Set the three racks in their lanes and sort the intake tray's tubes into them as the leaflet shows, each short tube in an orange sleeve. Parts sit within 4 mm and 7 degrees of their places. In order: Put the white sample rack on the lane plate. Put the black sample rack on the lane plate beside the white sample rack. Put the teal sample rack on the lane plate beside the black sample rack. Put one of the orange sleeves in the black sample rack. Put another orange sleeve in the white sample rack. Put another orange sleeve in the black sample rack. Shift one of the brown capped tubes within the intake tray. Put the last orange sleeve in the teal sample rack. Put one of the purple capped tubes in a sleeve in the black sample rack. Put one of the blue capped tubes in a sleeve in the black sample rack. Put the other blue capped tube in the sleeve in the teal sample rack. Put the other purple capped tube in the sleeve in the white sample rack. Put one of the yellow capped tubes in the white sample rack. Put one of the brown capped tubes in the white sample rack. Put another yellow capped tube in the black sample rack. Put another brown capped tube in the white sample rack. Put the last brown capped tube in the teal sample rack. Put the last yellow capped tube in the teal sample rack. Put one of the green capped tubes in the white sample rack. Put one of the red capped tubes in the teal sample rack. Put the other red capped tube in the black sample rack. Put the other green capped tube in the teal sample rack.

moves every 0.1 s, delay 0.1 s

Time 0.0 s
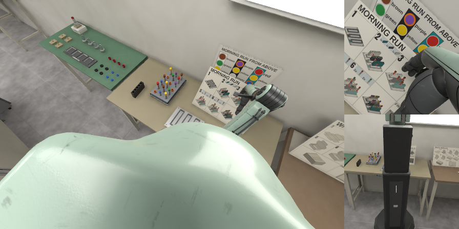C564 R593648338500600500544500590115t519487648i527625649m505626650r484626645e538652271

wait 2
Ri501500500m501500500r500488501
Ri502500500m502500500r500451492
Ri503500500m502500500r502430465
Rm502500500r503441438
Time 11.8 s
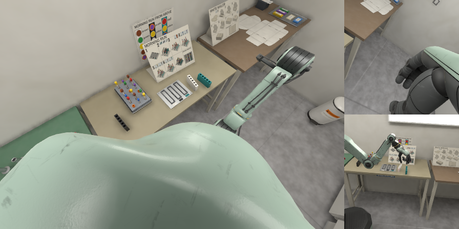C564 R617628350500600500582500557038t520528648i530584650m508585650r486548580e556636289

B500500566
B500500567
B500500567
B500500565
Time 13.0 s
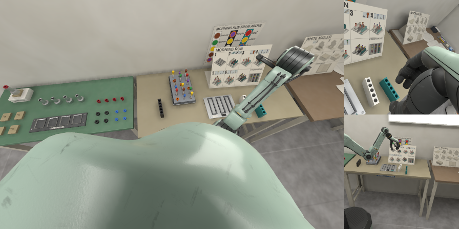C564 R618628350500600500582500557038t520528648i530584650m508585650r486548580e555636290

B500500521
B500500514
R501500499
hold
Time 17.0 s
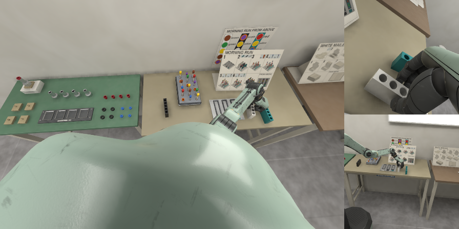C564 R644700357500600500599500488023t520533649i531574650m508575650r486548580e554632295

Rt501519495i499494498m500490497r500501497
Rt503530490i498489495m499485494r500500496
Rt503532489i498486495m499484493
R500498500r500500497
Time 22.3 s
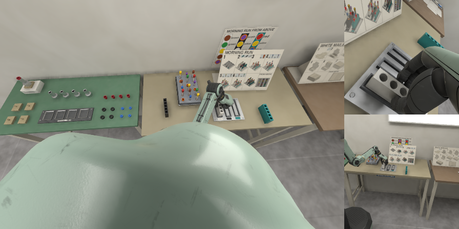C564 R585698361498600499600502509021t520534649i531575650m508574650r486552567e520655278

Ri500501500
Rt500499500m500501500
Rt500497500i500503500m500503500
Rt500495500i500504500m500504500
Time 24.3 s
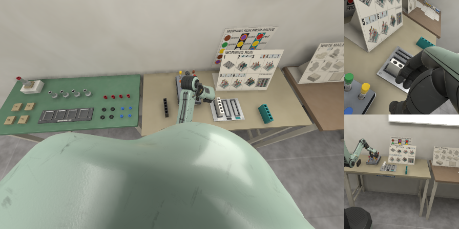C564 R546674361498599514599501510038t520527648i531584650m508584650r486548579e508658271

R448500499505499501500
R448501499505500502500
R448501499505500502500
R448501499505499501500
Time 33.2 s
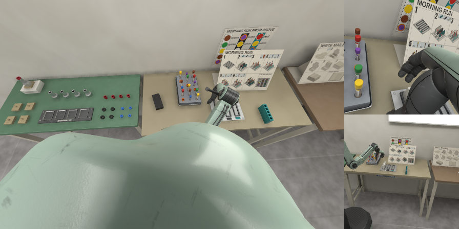C564 R564677366480597513551499586076t519508649i531604650m508603650r486548580e520658267

R476500503499482499500
R476500504499482499500
R476500504499482499500
R476501504500482499500
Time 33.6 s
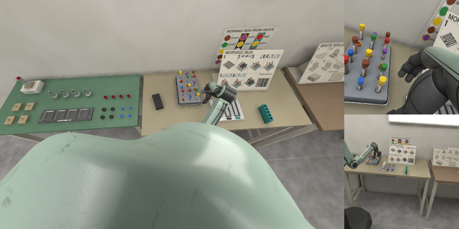C564 R554677368480598505525500597076t519508649i531604650m508603650r486548580e520658268

R476501504500482499500
R475500503500482499500
R475500503500482499500
R476501503500482499500
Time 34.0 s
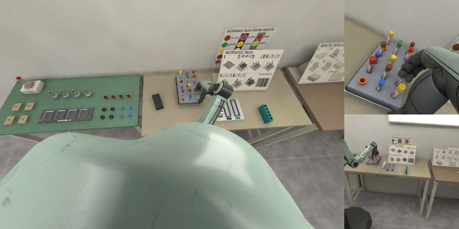C564 R543677369481598500497500600076t519508649i531604650m508603650r486548580e520657271

R476500503500482499500
R476500503500482499500
R475500503501482499500
R475501503501482499500
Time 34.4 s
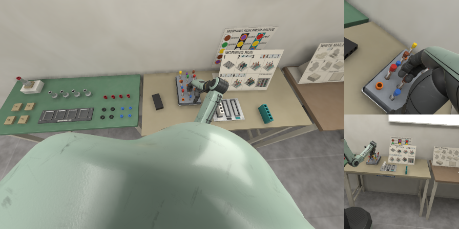C564 R532677370485599495469500595076t519508649i531604650m508603650r486548580e520656275

R475500503501482498500
R475500503501482499500
R475501503501482499500
R476500504501482499500
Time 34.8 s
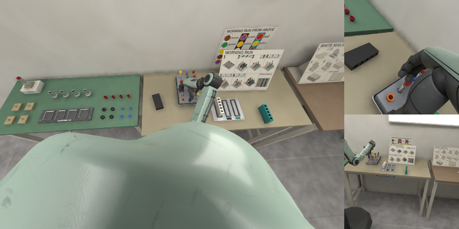C564 R521678371489599493444500583076t519508649i531604650m508603650r486548580e519655279

R476500503501482499500
R475501503501483499500
R475500502501483499500
R476500502502482500500
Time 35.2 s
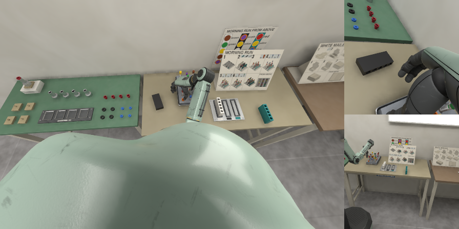C564 R510678373494599492423501564076t519508649i531604650m508603650r486548580e517653285

R476501503502482500500
R475500503501482500500
R475500502501482499500
R475500503502482499500
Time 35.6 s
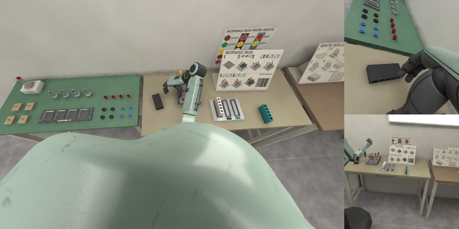C564 R499678374497600493408500540076t519508649i531604650m508603650r486548580e514650290

R476501502502482500500
R476501502502482501500
R476500502502482500500
R476500503502483500500
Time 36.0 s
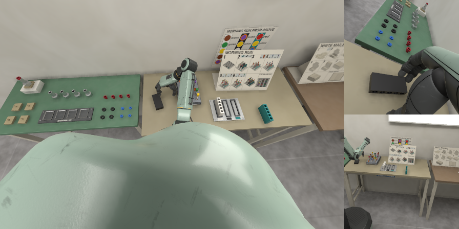C564 R487679375500600496400500509076t519508649i531604650m508603650r486548580e509646298

R475500503502483500500
R475501502502482501500
R476502502502482501500
R480510502501485500500
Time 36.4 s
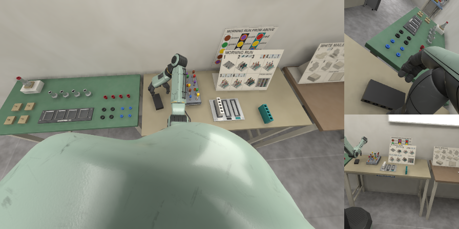C564 R477679376500600499401500485076t519508649i531604650m508603650r486548580e506643303

R485520502501489500500
R491524501501493501500
R496523500
R499515500500499500500
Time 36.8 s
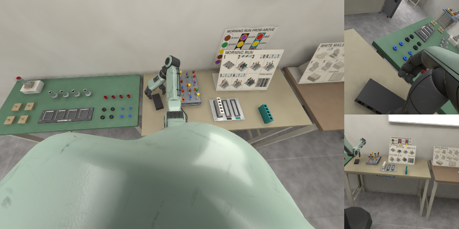C564 R472688377500600500404500470076t519508649i531604650m508603650r486548580e502641306

hold
R500500500
hold
hold
R500506499501500500500
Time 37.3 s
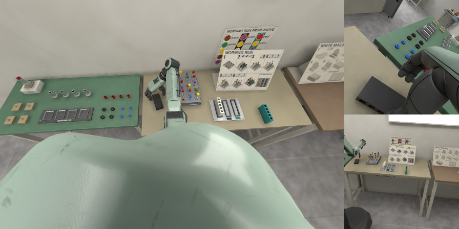C564 R471690377500600500405500470076t519508649i531604650m508603650r486548580e502641306

R499514499
R498519499
R498520499
R499520500
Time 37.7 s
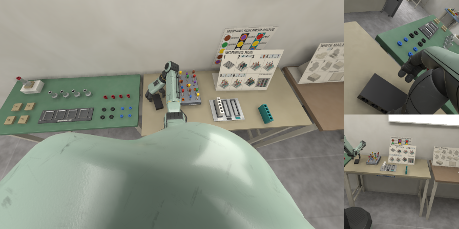C564 R471697377500600500405500470076t519508649i531604650m508603650r486548580e502641305

R500519500
R500517500
R500514500
R500509500
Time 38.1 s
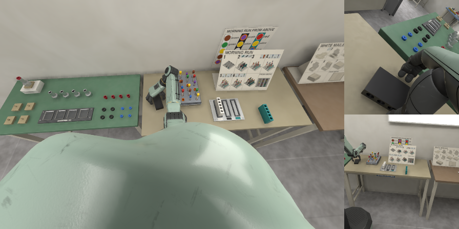C564 R471706377500600500405500470076t519508649i531604650m508603650r486548580e501641306

hold
hold
Rt500502500i500497500m500497500
Rt500505500i500494500m500494500
Rt500509500i500491500m500491500
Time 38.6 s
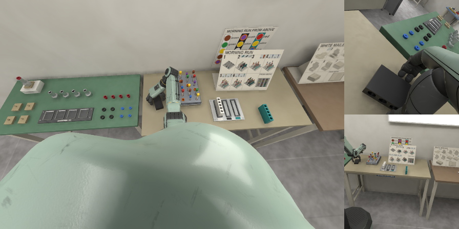C564 R471707377500600500405500470074t519509649i531602650m508602650r486548580e502641306

Rt500511500i500490500m500490500
Rt500511500i500489500m500489500
Rt500510500i500489500m500489500
Rt500505499i500498500m500498499r500500499
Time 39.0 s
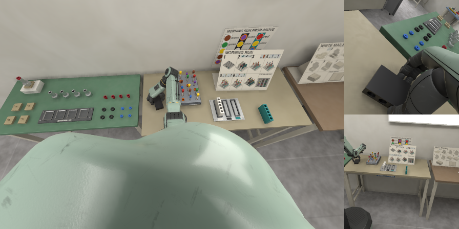C564 R471707377500600500405500470055t520518649i531592650m508592650r486548580e502641305

Rt501517497i499495499m500494497r500500496
Rt502528495i498490498m500490496
Rt502526495i498488498m500488496r500500496
Rt502527494i499484497m499484496r500500497
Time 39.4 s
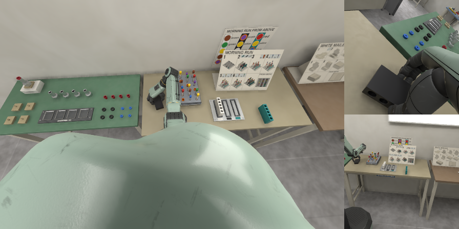C564 R471707377500600500405500470051t520522648i530591650m508591650r486549576e502641305

Rr500500497
Rr500501497
Rr500501497
hold
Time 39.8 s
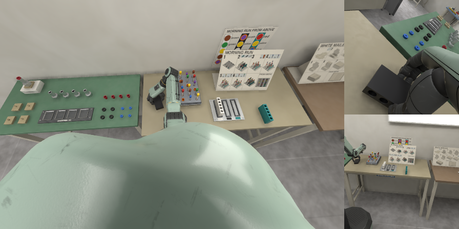C564 R471707377500600500405500470050t520522648i531591650m508591650r486549572e502641306

R500496500r500501497
R500487500
R500479500
R500476499500502500500r500501498
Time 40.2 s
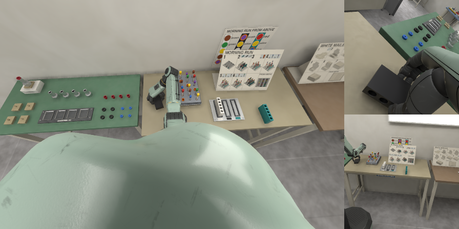C564 R471703377500600501405500470050t520522648i531591650m508591650r486550569e502642305

R501480499500505500500
R501490498500509500500
R500498497500513501500
R500501497500516501500
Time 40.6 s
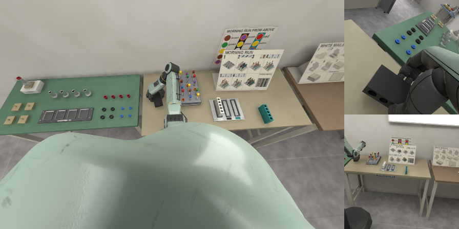C564 R471696377500600501403500477050t520522648i531591650m508591650r486551567e502644302

R501501497500517500500
R501502496500517500500
R500502496500517500500
R500502496500518500500
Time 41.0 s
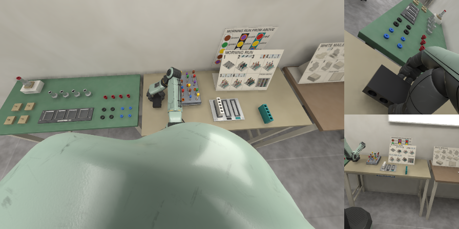C564 R471697375500600501400500503050t520522648i531591650m508591650r486551567e503649294

R500501497500518500500
R500502497500517500500
R500502496500517500500
R500501496500517500500
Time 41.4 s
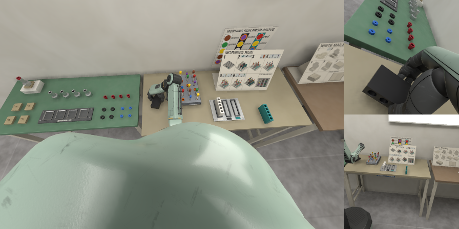C564 R471698374500600500405500530050t520522648i531591650m508591650r486551567e503654285

R500501496500517500500
R501502496500518500500
R501502497501518500500
R500501497501517500500
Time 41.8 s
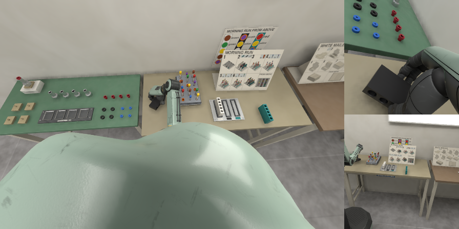C564 R471699372500600500416500555050t520522648i531591650m508591650r486551567e503657275

R500501496500517500500
R500502496500518500500
R500502497500518500500
R500501496500517499500
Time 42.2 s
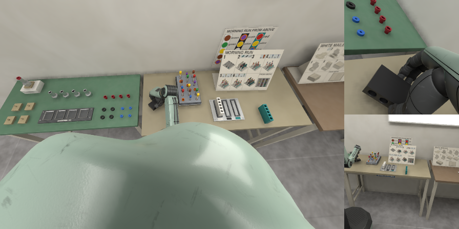C564 R471700371500600500434500575050t520522648i531591650m508591650r486551567e502659267

R501501496500517499500
R500501497501517500500
R500501497501517500500
R500502496500517500500
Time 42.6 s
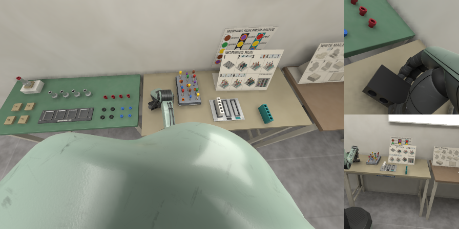C564 R471700369500600500460500592050t520522648i531591650m508591650r486551567e501661259

R500502496500518500500
R500502496500518500500
R500501497500517500500
R501501497500517499500
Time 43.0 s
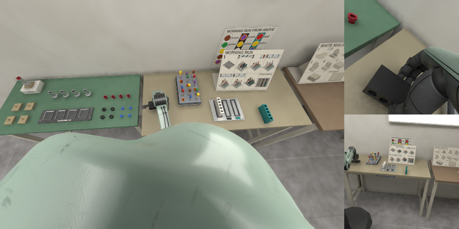C564 R471701368500600500483500599050t520522648i531591650m508591650r486551567e501661256

R501501496500518499500
R500501496500518500500
R500502497500517500500
R500502497500517500500
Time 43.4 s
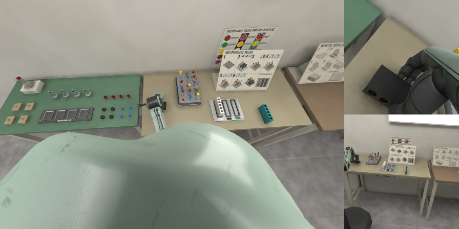C564 R472702366500600500511500599050t520522648i531591650m508591650r486551567e500661255

R500501496499517500500
R500501497499516500500
R500502498500513500500
R500502498500509499500
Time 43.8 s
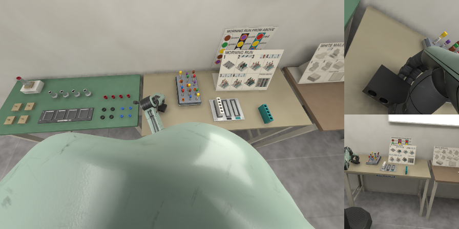C564 R472703365499600500536500593050t520522648i531591650m508591650r486551567e498661257

R500504499500505499500
R500508500t501525495i498483497m500484495
R500510500t500517497i499489498m500489497
R500506499t500504500i500498500m500497500
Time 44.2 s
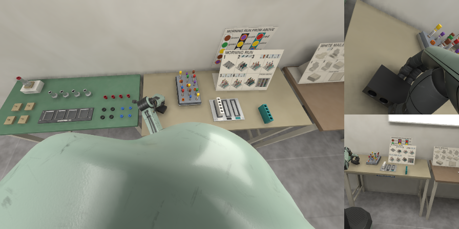C564 R472705364500600500544500590050t520522648i531591650m508591650r486551567e498661257

Rt501500500i500501500m499500500
Rt501500500i500501500m500501500
Ri500501500m500501500
Rt500500499i500501500m500501500
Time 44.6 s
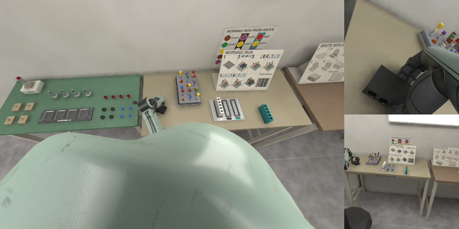C564 R472707364500600500544500590054t520519648i531593650m508593650r486551567e498661257

Rt500497500i500504500m500503500
Rt500493500i500507500m500508499r500498504
Rt500488500i500509499m500510499r500497507
Ri500507500r500498509
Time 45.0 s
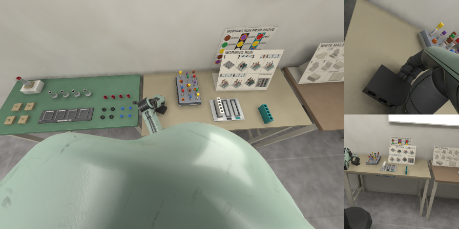C564 R472707364500600500544500590065t520515648i531598650m508598650r486550570e498661257

Rt500495500r500499507
Rt500500501r500500505
R500497500
R500488500t500501500
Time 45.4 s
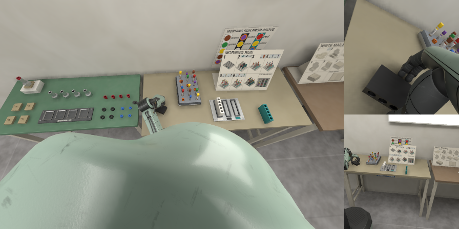C564 R472706364500600500544500590077t520508649i531604650m508604649r486548579e498661257

R500479500r500500501
R500470501
R500467500
R500473500499500500500
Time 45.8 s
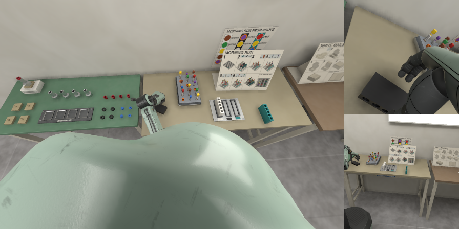C564 R472696364500600501544499590076t520509648i531604650m508604649r486548580e497661259

R500482500
R500491500
hold
hold
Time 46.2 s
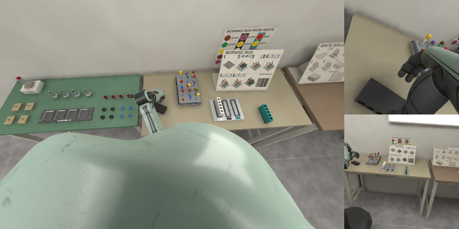C564 R472689364500600500544500590076t520509648i531604650m508604649r486548580e496660261

hold
Rt500497500i500505499m500501500
Rt500482499i499521494m500513498r500501509
Rt498466493i498532489m499531491r498517538
Rt499457482i497538482m498541484r496565554
Rt501467480i497532481m498535481r496596533
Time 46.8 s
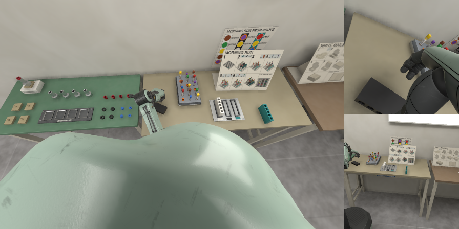C564 R472689364500600500544500590115t518483645i530630642m507626644r485555607e496660261

Rt501482484m498519488r500583505
Rt501494493m499510492
Rt500497497r501517491
Rt500500499i500499501m500501500r500505499
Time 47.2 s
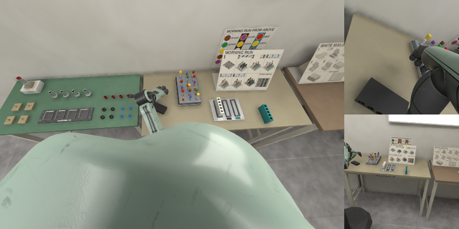C564 R472689364500600500544500590115t520457627i527655626m505653629r484648628e496660261

R500500500500498499500t500504502i500495504m500495505r500498504
R500500500499494498500t500507507i500492508m500491509r500492508
R499500500499490496500t500510509i500490509m500489509r500489509
R499501500498487495500t500511509i500489509m500495504r500494505
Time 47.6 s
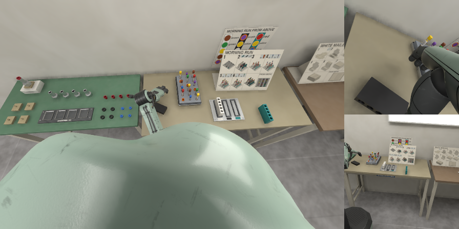C564 R472689364502600499538500592115t520462631i527649632m505648634r484648631e496660261

R498501499498485494500t500504503i500495504m500495504r500496503
R499501499499484494500t500501501i500496503m500497503
R499501499499484494500m500497503
R499500499500485493500t500501500r500499501
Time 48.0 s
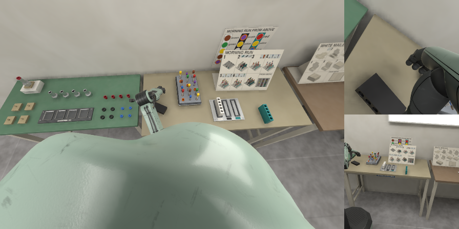C564 R472690364512599498516500599115t520468637i527641639m505642639r484642635e497661259

R498500499500485493500t500502501
R498501499500484494500
R499501498501484494500
R499501498502485494500t500499499m500499500
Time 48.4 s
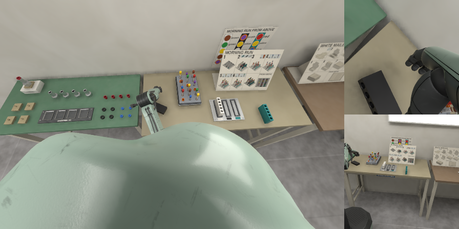C564 R471690363523597502491499600115t520471638i527640639m505641640r484641636e498661257

R499501498502485494500t500502501i500498501m500498500
R499501498502484494500t500501500i500501500m499500500
R499502498502484494500t500503501i500499500m500500501
R499501498503485494500t499500500i500501500m500501500
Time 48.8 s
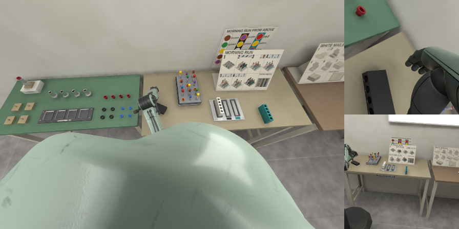C564 R471690363530595512467499595115t520472638i527640640m505640640r484641636e500662253

R499501498503485494500
R500502497503484494500t500499500
R500501497504484495500
R500501498504485495500
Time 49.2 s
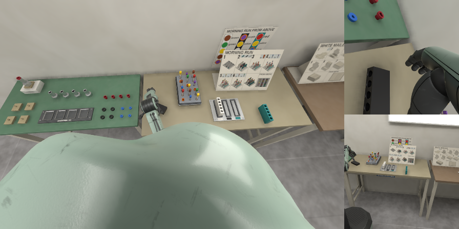C564 R471691363535590524445499584115t519472638i527641640m505641640r484641636e502662248

R500501498504485495500
R500501498505484496500
R500502497505484496500
R500502497505485496500
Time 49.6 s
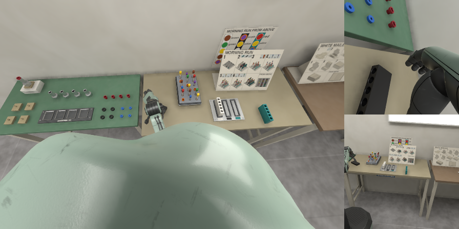C564 R471691362534586539427498568115t520472638i527640640m505641640r484641636e504662243

R500502497505485497500
R501501498506486497500
R501501498505488498500
R501501499503492499500
